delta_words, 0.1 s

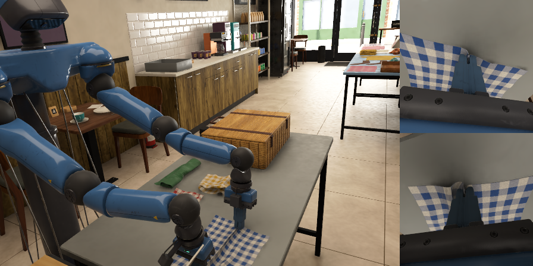R -48 636 646, 9 99 13, -83 0 56, 3. L 82 636 841, -8 99 -15, 85 -1 -53, 3. Base. Camera 1451, -3 34 94, 100 7 0

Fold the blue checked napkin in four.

R down 2 tipaway 0 close 1 L down 2 tipaway 0 close 2
